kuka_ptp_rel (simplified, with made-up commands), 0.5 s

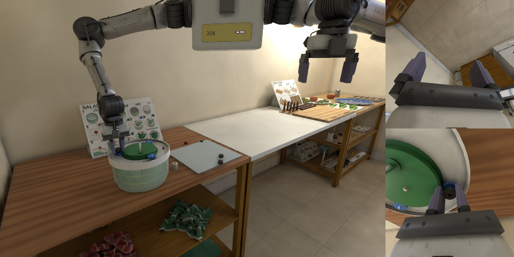R joints 69 61 -127 97 63 -39 -169, 361 -411 160, 0 0 -100, 68 -73 0, 25. L joints 59 56 -64 119 75 -98 58, 445 270 445, 0 0 -100, 0 100 0, 94. Torso joints 632. Base. Camera 1057 28 498, -93 -17 -32, -18 98 -1

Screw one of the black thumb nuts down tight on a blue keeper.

R: PTP_REL {A1 -6.29, A2 1.82, A3 9.17, A4 -0.15, A5 -0.49, A6 -3.69, A7 49.25}
R: GRIP(0.3)
